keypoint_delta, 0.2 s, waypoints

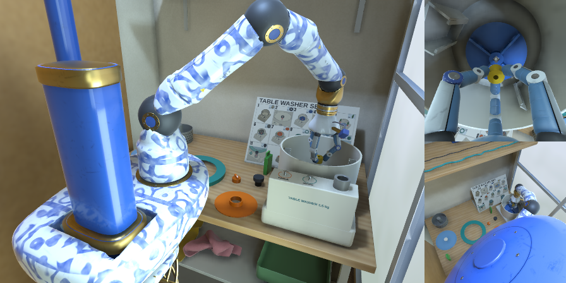R 350 398 806, 0 100 1, -97 0 26, 22, tips 0 -19 146, 18 10 146, -15 9 146. Base. Camera 569, 0 39 92, 100 0 0

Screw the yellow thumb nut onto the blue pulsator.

R499505501486500504514500496t500511495i484490491m515492492 B500500500
